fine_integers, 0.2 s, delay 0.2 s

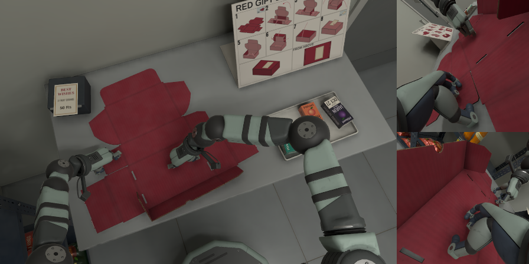R 505 -47 4, -1 -18 -98, 13 98 -18, 27, tips 13 12 91, 13 66 91, 5 37 62, -9 34 55. L 609 176 0, 3 -8 -100, -27 96 -9, 28, tips 13 -11 91, 13 -66 91, 5 -37 63, -9 -34 55. Base. Camera 239 54 1038, 31 -17 -93, -44 -90 2
50512,-4685,437,2064,31191,-2785,2676,1340,1195,9076,1323,6591,9062,527,3671,6215,-860,3368,5546,60860,17624,1,-4265,30896,-1349,2771,1257,-1119,9074,1326,-6628,9133,529,-3673,6251,-861,-3398,5527,0,0,0

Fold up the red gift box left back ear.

50239,-5111,-947,2017,31266,-3281,3259,1321,1148,9070,1123,7673,9548,526,3626,6231,-860,3367,5577,60809,17306,1085,-4266,30974,-1449,2580,1369,-1287,9028,1354,-6679,9152,529,-3670,6291,-863,-3397,5537,0,2,-7
